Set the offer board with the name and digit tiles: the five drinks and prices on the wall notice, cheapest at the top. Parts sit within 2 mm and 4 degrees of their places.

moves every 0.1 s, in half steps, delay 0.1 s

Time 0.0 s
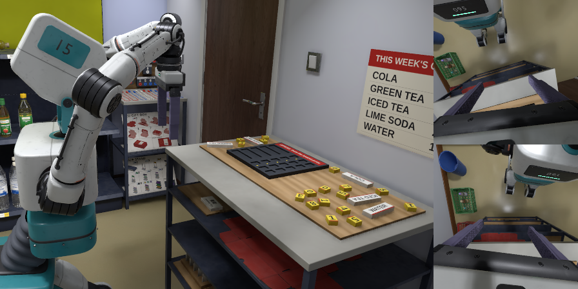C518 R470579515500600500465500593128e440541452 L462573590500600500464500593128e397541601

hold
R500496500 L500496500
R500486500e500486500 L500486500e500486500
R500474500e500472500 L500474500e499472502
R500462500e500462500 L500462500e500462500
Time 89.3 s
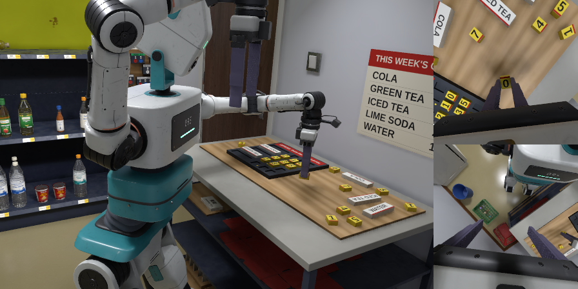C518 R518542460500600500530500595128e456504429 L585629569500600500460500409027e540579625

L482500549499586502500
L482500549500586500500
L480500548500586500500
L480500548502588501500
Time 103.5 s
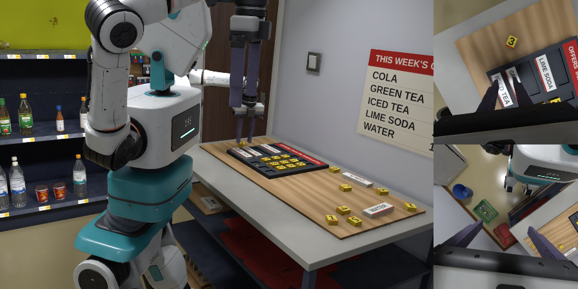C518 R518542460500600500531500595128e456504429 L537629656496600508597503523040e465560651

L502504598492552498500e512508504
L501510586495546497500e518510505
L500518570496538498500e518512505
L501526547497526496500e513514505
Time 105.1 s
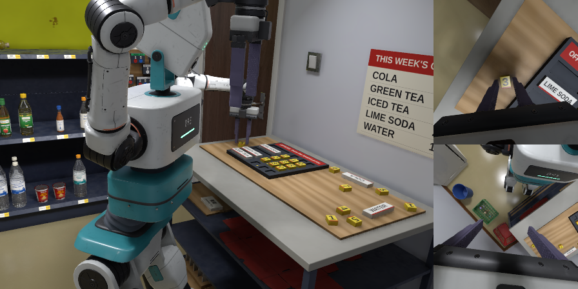C518 R518542460500600500530500595128e456504429 L537641684500600500596500473040e470565652

hold
hold
hold
hold
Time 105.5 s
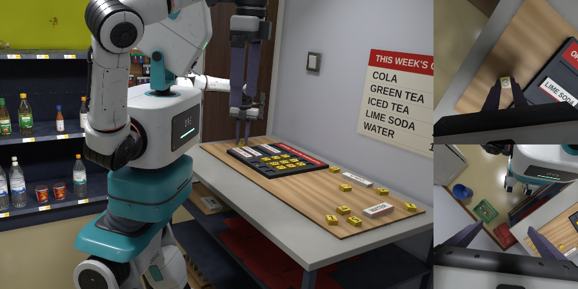C518 R518542460500600500530500595128e456504429 L537641684500600500596500473027e470565652

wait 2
L500480500
L499462497500502500500
L502456483500506500500
L506458462500514500500e487500498
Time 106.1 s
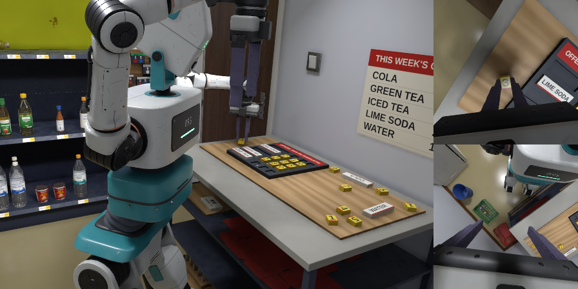C518 R518542460500600500530500595128e456504429 L537636684500600500596500472027e469564652

L510466436500522500500
L515476413498530499500
L519488397497536501500
L520496387499538502500
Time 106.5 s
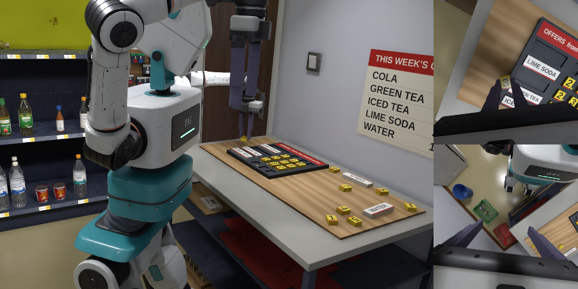C518 R518542460500600500530500595128e456504429 L540629668501600501589500455027e466563652

L520500382499540502500e510506503
L521502380498542499500e518512505
L522502381498542499500e533510506
L520502385497540501500e544510507
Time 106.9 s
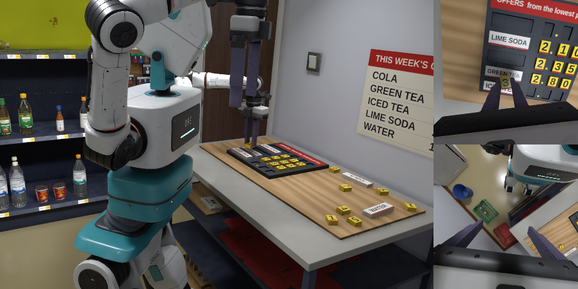C518 R518542460500600500530500595128e456504429 L544629643501600501571500430027e468564652

L518506399497534501500
L514512420497528501500
L509518446497520501500
L506522467498510499500
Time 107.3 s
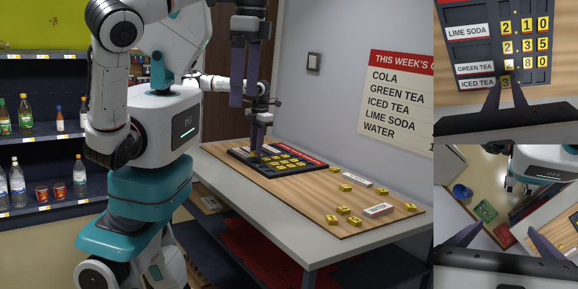C518 R518542460500600500530500595128e456504429 L548631623500600500552500415027e478565653

L503514486498504499500
hold
hold
L499510502
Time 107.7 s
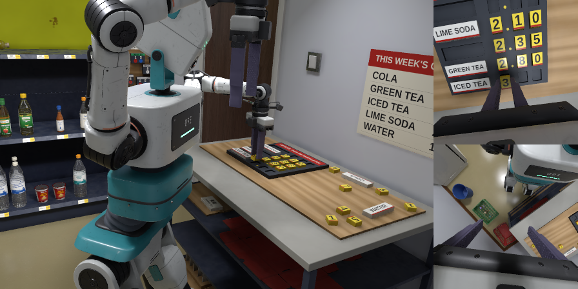C518 R518542460500600500530500595128e456504429 L548633620500600499549499413027e480566653

L499518502
L497518501
L497516501
L500514500
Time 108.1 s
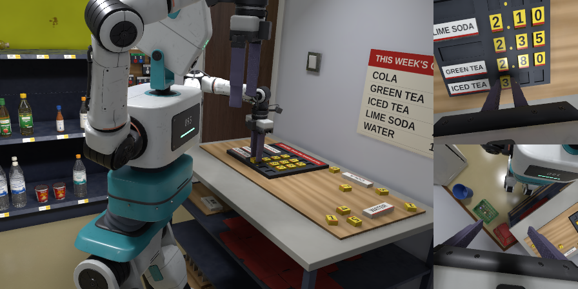C518 R518542460500600500530500595128e456504429 L548636620500600499549499413027e480565653

L500512500
L500508500
hold
hold
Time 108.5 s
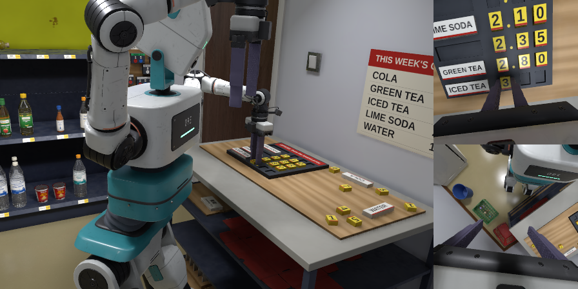C518 R518542460500600500530500595128e456504429 L548638620500600500549499413027e480565653

hold
L500502500500500500510
L500502500500500500505
hold
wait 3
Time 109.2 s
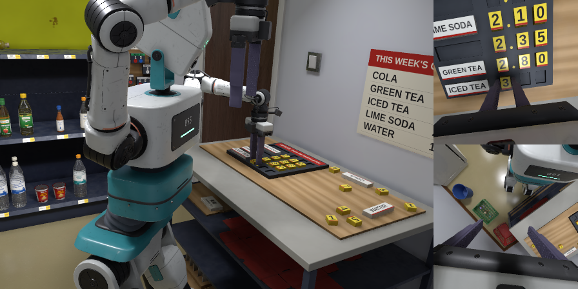C518 R518542460500600500530500595128e456504429 L548639620500600500549500413032e480565653

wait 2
L500484500
L501468498500500500513
L508464484500502500500
L515468465500506500500
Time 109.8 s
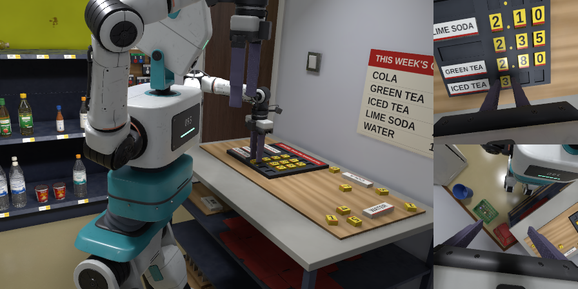C518 R518542460500600500530500595128e456504429 L548634620500600500549499413032e481565653

L526474439502508501500
L537480418502510501500
L544490401500512500500
L548498392498514499500
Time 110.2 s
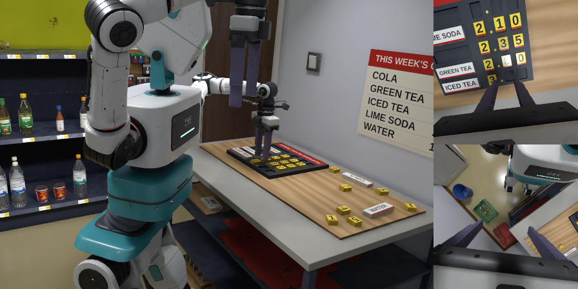C518 R518542460500600500530500595128e456504429 L553629608500600500544500410045e493568652

L548500388498516499500
L548500388500516500500
L551500387500514500500e617528429
L551500387498514499500
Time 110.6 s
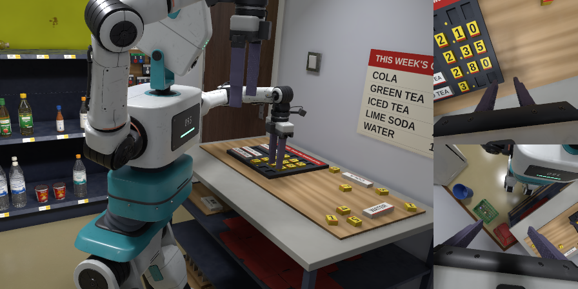C518 R518542460500600500530500595128e456504429 L564629584500600500534500406045e519576643

L548500388498516499500
L546502387500516500500
L549500386498514499500
L551500387498514499500
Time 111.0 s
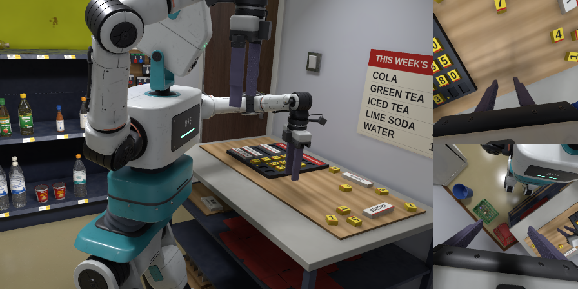C518 R518542460500600500530500595128e456504430 L574629560499600500523501403045e541580624

L548500388498516499500e554486398
L548500388499516497500e545472397
L550500389499514497500
L549502390499514497500
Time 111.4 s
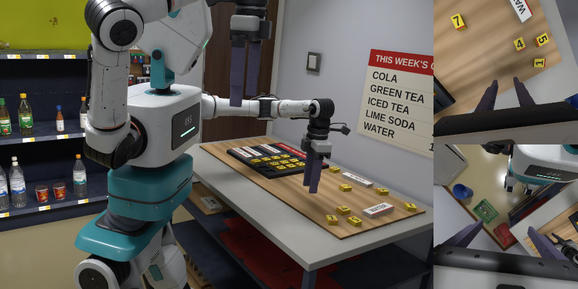C518 R518542460500600500531500595128e456503429 L585629535499600501512501401045e553577601

L543508403497514496500
L535518423497510496500
L526526448498506499500
L515530470498504499500
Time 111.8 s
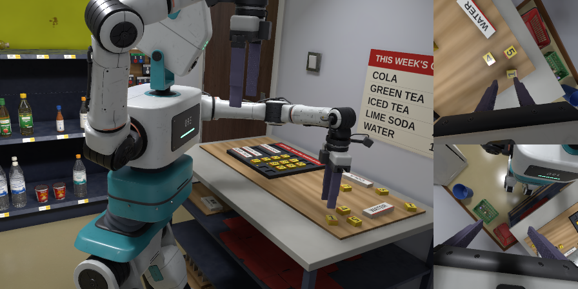C518 R518542460500600500530500595128e456504429 L594631514500600500503500400045e557576578

L507522486
hold
hold
hold
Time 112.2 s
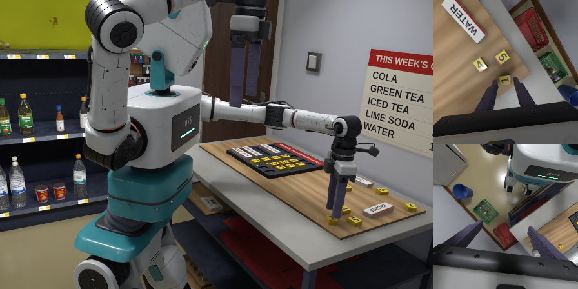C518 R518542460500600500530500595128e456504429 L596635510500600500501500400045e557577574

L499514502
L499526502500502500500
L499528502
L500522500500500500460
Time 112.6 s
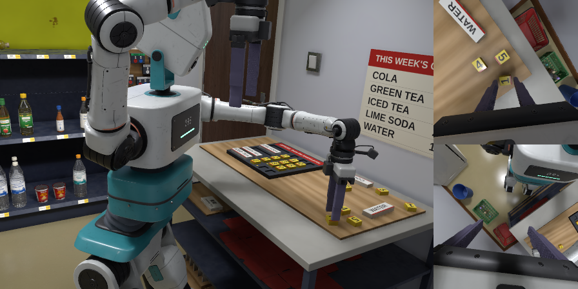C518 R518542460500600500530500595128e456504429 L596638510500600500501500400045e557579574

L500514500500500500460
L500506500500500500460
L500502500500500500465
hold
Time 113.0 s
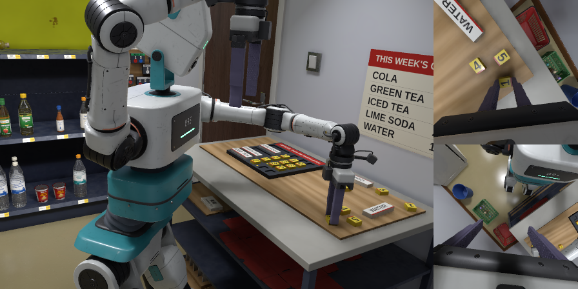C518 R518542460500600500530500595128e456504429 L596641510500600500500500400035e557580575

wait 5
L500484500
L499464502
L494452517500504500500
L485458537500512500500
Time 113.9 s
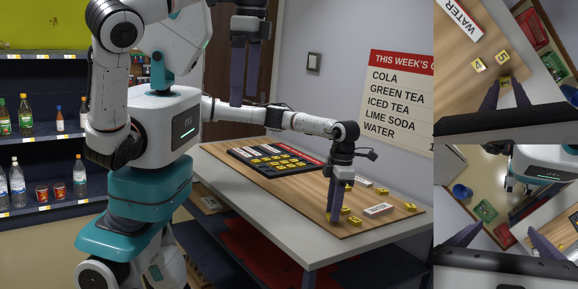C518 R518542460500600500530500595128e456504429 L595636511500600500500500400035e557578576

L475466562500520500500
L465476581500524500500
L459486598499530502500
L454496609501534503500
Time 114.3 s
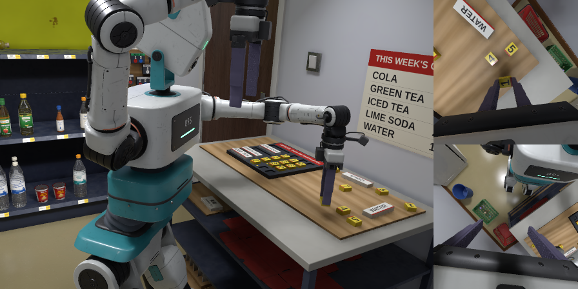C518 R518542460500600500530500595128e456504429 L591630523501600499487500401035e556576589

L452502612503536504500
L452502612502536501500
L452502612502534501500
L451500614501534503500
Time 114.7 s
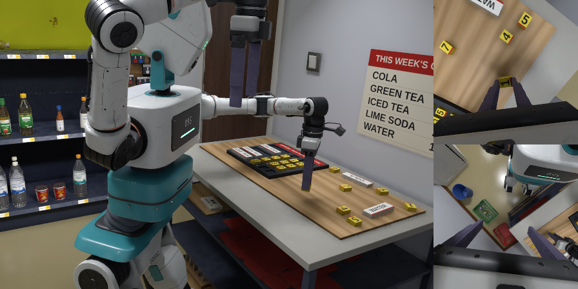C518 R518542460500600500530500595128e456504429 L579629549501600499459500409035e544577619

L454500613501536503500
L454502613502536501500
L452500612502536501500
L451500614502536501500
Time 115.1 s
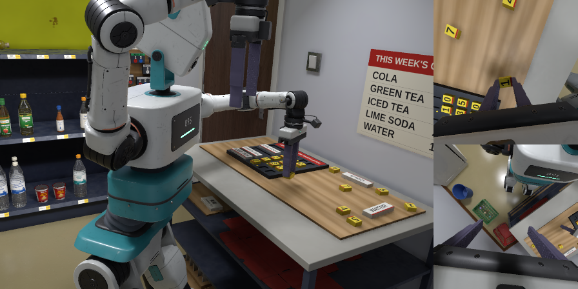C518 R518542460500600500530500595128e456504429 L569629574501600499437500423035e525576639

L454500613501534503500
L455502610501534503500
L458506595502530501500
L467512578502524501500
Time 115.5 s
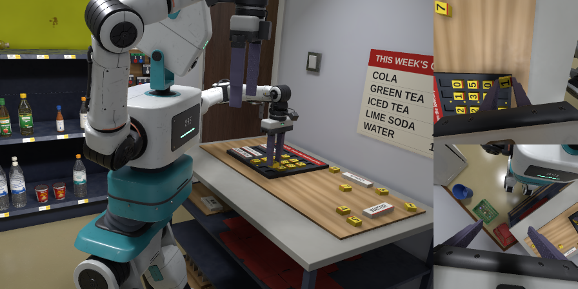C518 R518542460500600500530500595128e456504429 L560629595500600499421499439035e507573648

L478518552502516501500
L489522530502510501500
L495514513
hold
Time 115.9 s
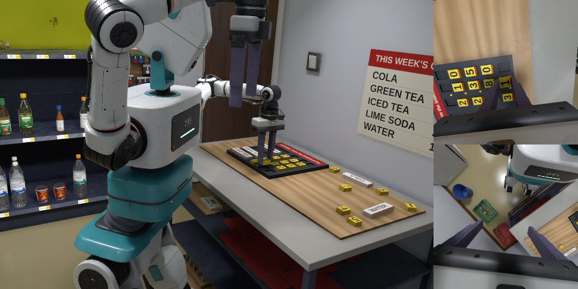C518 R518542460500600500531500595128e456504429 L555633608500600500413500450035e494570652

L500500500
hold
L500502500
L500508500
L500514500
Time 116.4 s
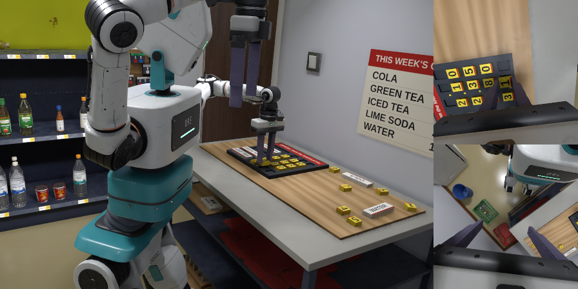C518 R518542460500600500530500595128e456504429 L555634608500600500413500450035e494569652

L500516500
L500516500e496504503
L500514500e496508503
L500512500
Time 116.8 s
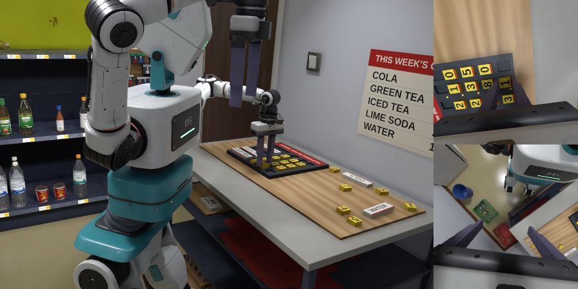C518 R518542460500600500530500595128e456504429 L555637608500600500413500450035e494570652

L500508500
hold
hold
L500502500500500500510
L500502500500500500505
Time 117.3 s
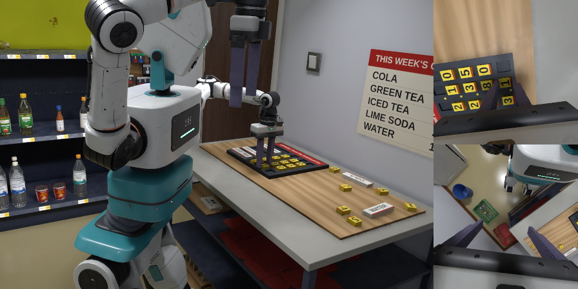C518 R518542460500600500530500595128e456504429 L555638608500600500413500451035e494570652

hold
hold
L500500500
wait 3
L500484500
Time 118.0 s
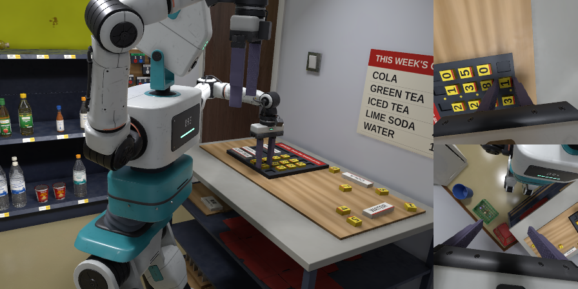C518 R518542460500600500530500595128e456504429 L555639608500600500413500450040e494570652

L502470496
L510464485
L520468465498500499500
L537474440496500498500
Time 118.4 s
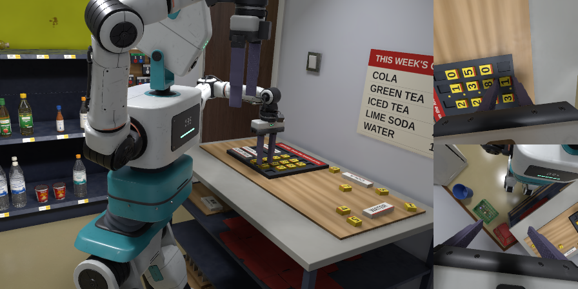C518 R518542460500600500530500595128e456504429 L555633607500600500413500451040e495571652

L551482418496500498500
L560490400496502498500
L565496390496502498500
L566500388495500497500
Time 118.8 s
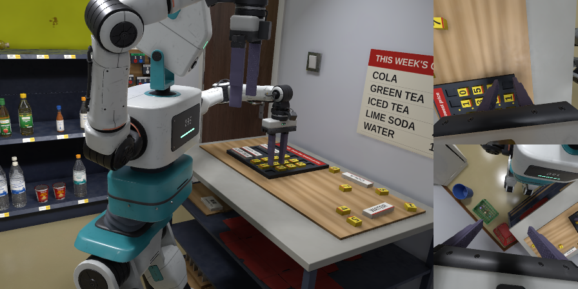C518 R518542460500600500530500595128e456504429 L567629587501600497413500451040e520575642

L568500389496500495500e598510426
L568500389496500495500
L567498386496500495500
L567500386493500496500
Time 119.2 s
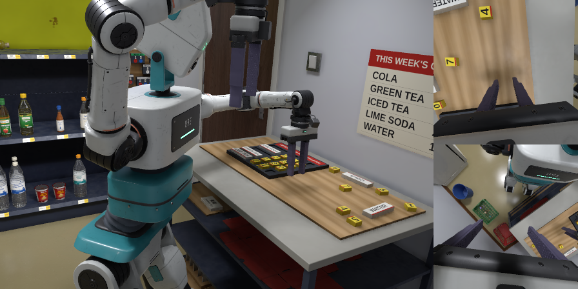C518 R518542460500600500531500595128e456505430 L582629563503600494413500451040e540577624

L569500387493502496500
L570500390494502495500
L568500389
L568500389496500495500
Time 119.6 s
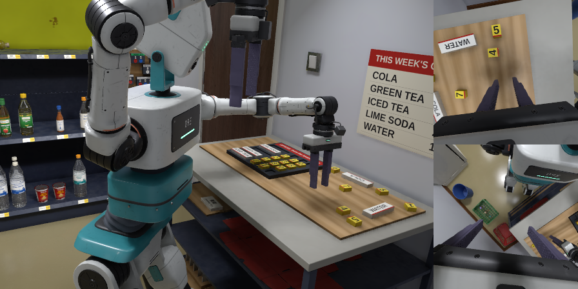C518 R518542460500600500530500595128e456504430 L596629538504599491412499452040e553577601

L569502391494500495500
L560508405
L548516423496500495500
L535526448
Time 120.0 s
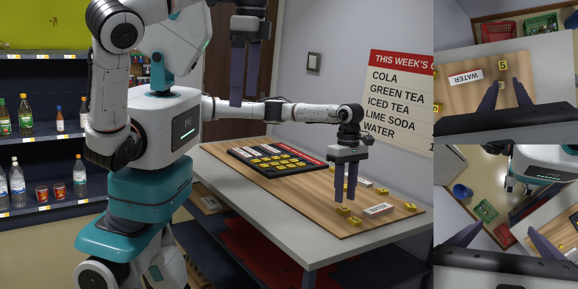C518 R518542460500600500530500595128e456504430 L608629518505599488412499452040e557576582

L523530472
L512522490
hold
hold
